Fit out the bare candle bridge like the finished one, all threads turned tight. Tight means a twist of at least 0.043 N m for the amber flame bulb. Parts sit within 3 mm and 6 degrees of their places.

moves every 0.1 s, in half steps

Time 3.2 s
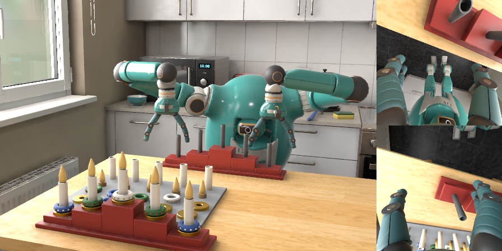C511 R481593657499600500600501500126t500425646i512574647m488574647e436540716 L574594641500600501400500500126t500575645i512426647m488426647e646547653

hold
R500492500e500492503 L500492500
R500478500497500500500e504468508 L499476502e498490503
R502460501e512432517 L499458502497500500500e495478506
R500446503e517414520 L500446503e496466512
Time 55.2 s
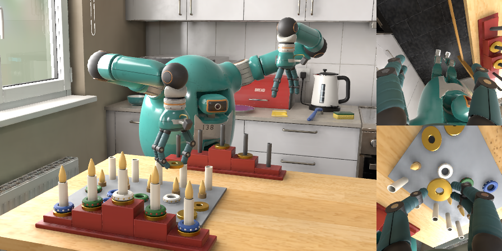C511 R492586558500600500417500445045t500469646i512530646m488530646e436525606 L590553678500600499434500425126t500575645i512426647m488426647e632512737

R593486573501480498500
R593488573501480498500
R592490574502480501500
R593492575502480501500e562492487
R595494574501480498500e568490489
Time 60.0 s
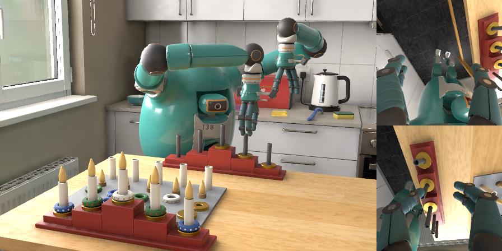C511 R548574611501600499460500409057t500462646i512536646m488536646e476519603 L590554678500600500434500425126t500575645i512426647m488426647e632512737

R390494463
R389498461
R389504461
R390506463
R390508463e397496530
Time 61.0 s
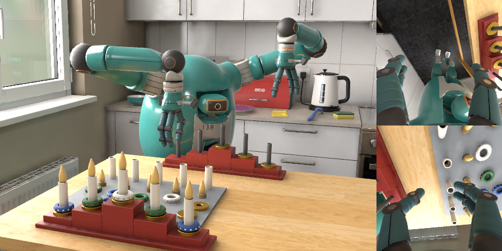C511 R488580590501600500460500408058t500462646i512536646m488536646e419520616 L590553678500600499434500425126t500575645i512426647m488426647e632512737

R426544475
R455544484
R483536492
R497520498
R500506500
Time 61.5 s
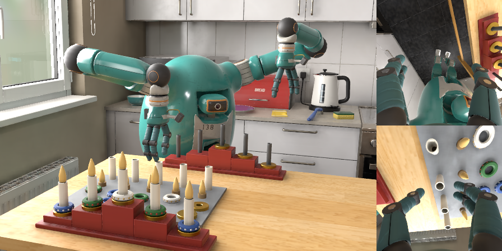C511 R479589587500600500460500408058t500462646i512536646m488536646e413521621 L590553678500600499434500425126t500575645i512426647m488426647e632512737

hold
hold
R502510501t500505500i500495500m500495500
R503520500
R503528500t500505500i500495500m500495500
R502532501t500506500i500495500m500495500
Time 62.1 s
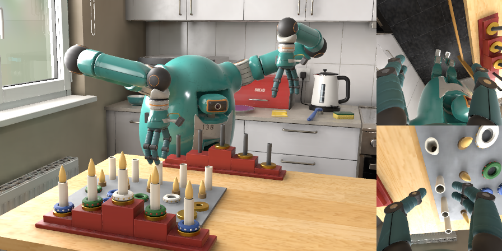C511 R480593587500600500460500408049t500466646i512532646m488532647e413522620 L590553678500600499434500425126t500575645i512426647m488426647e632512737

R500530500t500505500i500495500m500495500
R500524500t500506500i500495500m500495500
R500516500t500506500i500495500m500495500
R500510500t500506500i500495500m500495500
Rt500506500i500495500m500495500
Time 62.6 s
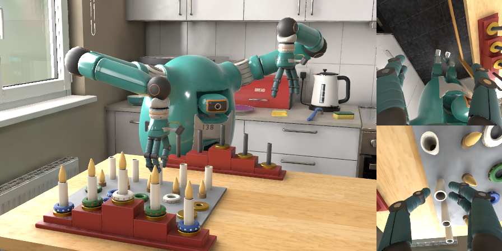C511 R480598587500600500460500408034t500474646i512525646m488526647e414523619 L590553678500600499434500425126t500575645i512426647m488426647e632512737

Rt500506500i500495500m500495500
Rt500506500i500495500m500495500
Rt500506500i500495500m500495500
Rt500506500i500495500m500495500
Rt500506500i500495500m500495500
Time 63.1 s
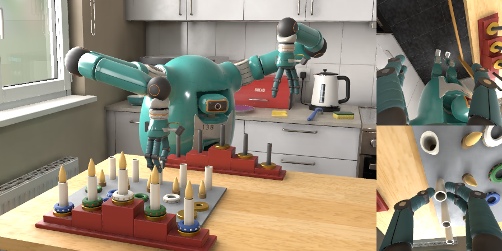C511 R480599587500600500460500408018t500483646i512518646m488518647e414523619 L590553678500600499434500425126t500575645i512426647m488426647e632512737

Rt500506500i500495500m500495500
Rt500502499i500499500m500499500
Rt500504498i500498499m500497499
Rt500506497i500496498m500496498
hold
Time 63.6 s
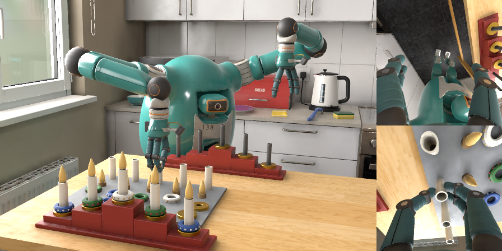C511 R480599587500600500460500408014t500486646i512517647m488517647e414523619 L590553678500600499434500425126t500575645i512426647m488426647e632512737

Rt500506498i500495499m500495499
R500498500t500506498i500496499m500495499
R500486500
R500470500m500495498
R503444502
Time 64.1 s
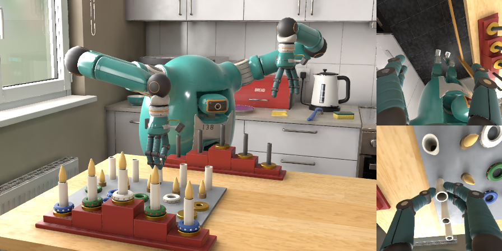C511 R480595587501600500460500408013t500486646i512516647m488517647e414522620 L590553678500600499434500425126t500575645i512426647m488426647e632512737

R507422508500500503500
R518408516
R531404526
R547410540e528482486
R562420554
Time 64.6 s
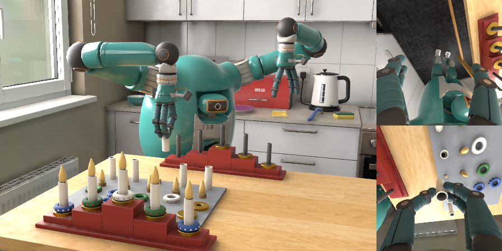C511 R486571593500600500460500409013t500486646i512516647m488517647e417518619 L590553678500600499434500425126t500575645i512426647m488426647e632512737

R576436565
R583450570
R586464575
R589474577
R591484579e593474473
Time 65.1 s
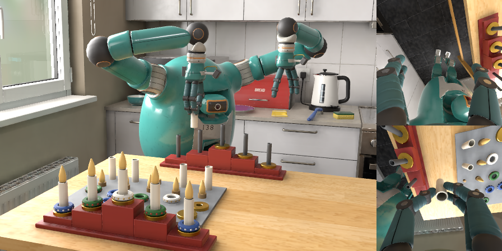C511 R507559611499600499460499408013t500486646i512516647m488517647e436514609 L590553678501600499434500425126t500575645i512426647m488426647e632512737

R591490579
R581494571
R570500560
R547508540
R526514522
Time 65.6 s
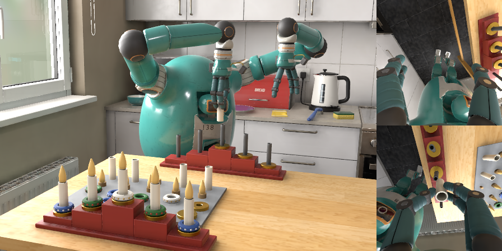C511 R529557631499600500460499409013t500486646i512516647m488517647e460509605 L590554678500600499434500425126t500575645i512426647m488426647e632512737

R510510510
hold
hold
hold
R501502498
R503506500
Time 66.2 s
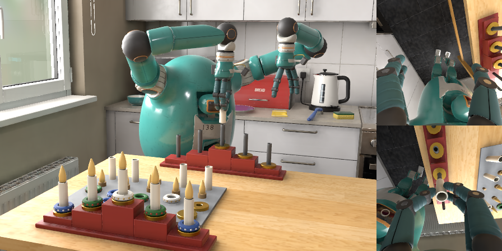C511 R531559632500600500460500409013t500486646i512516647m488517647e462510605 L590553678500600499434500425126t500575645i512426647m488426647e632512737

R502510501
R500514500
R500518500
R500522503
R500532503
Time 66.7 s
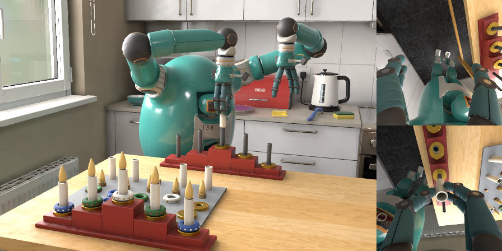C511 R531563632500600500460500409013t500486646i512516647m488517647e462512604 L590553678500600499434500425126t500575645i512426647m488426647e632512737

R499542502
R500548500e499516494
R500550500e501514496
R500544500
R500532500
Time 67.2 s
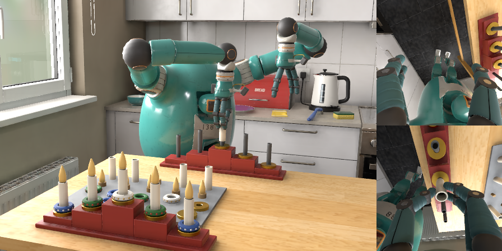C511 R531576632499600500460500408013t500486646i512516647m488517647e463516603 L590553678500600499434500425126t500575645i512426647m488426647e632512737

R500518500
R500510500
hold
hold
hold
R500498500t500503499i500498499m500497499
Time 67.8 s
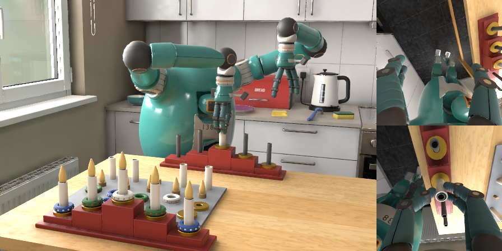C511 R531578632500600500460500408013t500486646i512516647m488516647e463518602 L590553678500600499434500425126t500575645i512426647m488426647e632512737

R500494500t500501500i500499500m500499500
R500480500t500498500i500502500m500502500
R498464499t500497500i500503500m500503500
R488452493t500496500i500504500m500504500
R474452485t500491500i500508500m500508500
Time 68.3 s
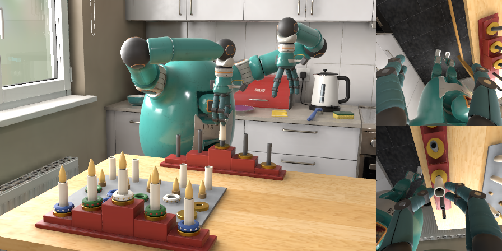C511 R529570631500600500460500408022t500481646i512519647m488520647e461515603 L590553678500600499434500425126t500575645i512426647m488426647e632512737

R452466474t500487499i500510500m500510500
R432484461t500489498i500507500m500507500
R413496449500500500500t500493499i500504500
R404502445t500499500e382506534
R401506445e386504545
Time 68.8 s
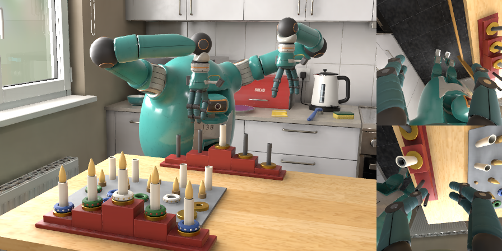C511 R508567619500600500460500409042t500469645i512528647m488528647e437515609 L590553678500600499434500425126t500575645i512426647m488426647e632512737

R400508447t500502500
R401510445
R402512444t500501500
R404518445
R402526447
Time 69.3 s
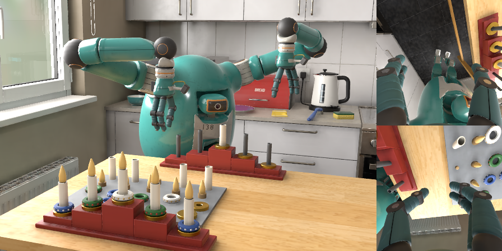C511 R480571604500600500460500409040t500471645i512528647m488528647e411517625 L590553678500600499434500425126t500575645i512426647m488426647e632512737

R407536447
R414546451
R432556461
R452562474
R475552486
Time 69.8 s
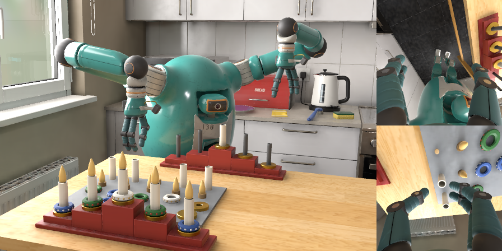C511 R461585593500600500460500408040t500471645i512528647m488528647e401517636 L590553678500600499434500425126t500575645i512426647m488426647e632512737

R492538494
R498520499
hold
R500500500
hold
R500502500t500504500i500496500m500495500
R502510501t500505500i500495500
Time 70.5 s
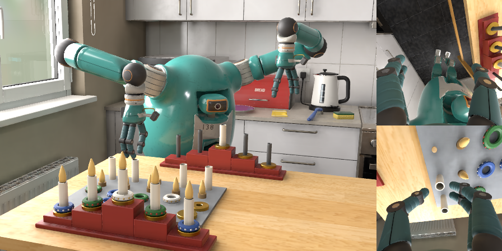C511 R461589593500600500460500408040t500471645i512528647m488528647e401517636 L590553678500600499434500425126t500575645i512426647m488426647e632512737

R503518500i500495500m500495500
R503526500t500505500i500495500m500494500
R500532500t500505500i500495500m500495500
R500530500t500505500i500495500m500494500
R500524500t500505500i500495500m500494500
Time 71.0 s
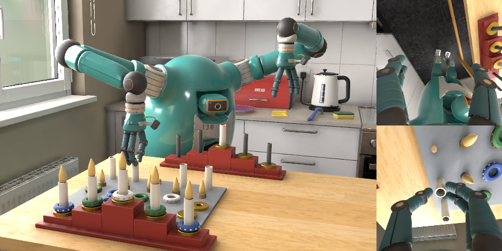C511 R461595593500600500460500408024t500479645i512520647m488520647e402518634 L590553678500600499434500425126t500575645i512426647m488426647e632512737

R500516500t500505500i500495500m500494500
R500510500t500505500i500495500m500494500
Rt500505500i500495500m500494500
Rt500501499i500499499m500498499
Rt500504498i500497498m500496498
Rt500505497i500496498
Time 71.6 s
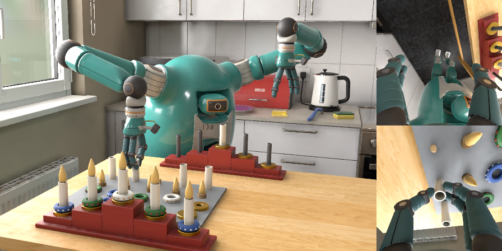C511 R461599593500600500460500408014t500483645i512515646m488514647e403518634 L590553678500600499434500425126t500575645i512426647m488426647e632512737

Rt500506498m500496498
hold
hold
R500486500
R500470500501500498500e494502508
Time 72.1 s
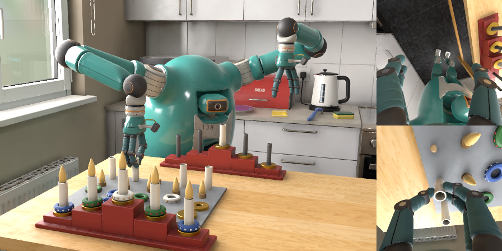C511 R461597593500600500460500408013t500484645i512515646m488514647e402518634 L590553678500600499434500425126t500575645i512426647m488426647e632512737

R504450501e492502511
R510432503e494500508
R527422510
R547422518
R568434526
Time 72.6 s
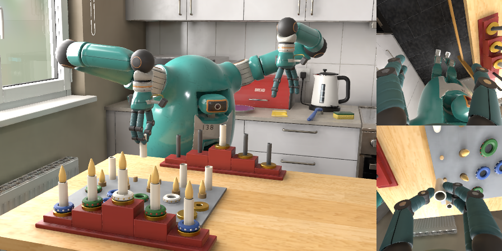C511 R469577596501600500460500409013t500484645i512515646m488514647e403518634 L590553678500600499434500425126t500575645i512426647m488426647e632512737

R586442529500500500500
R598452533
R604462538
R607472541e584492435
R608478539
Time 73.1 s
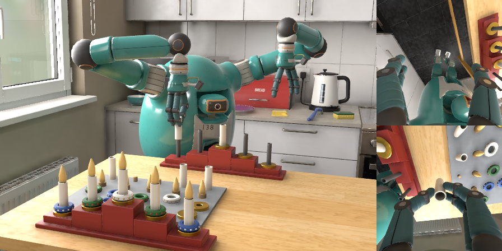C511 R497566606500600500460500408013t500484645i512515646m488514647e420517617 L590553678501600499434500425126t500575645i512426647m488426647e632512737

R608482539
R610488540
R610490540e613488463
R610492540e613488473
R610494540e616490482
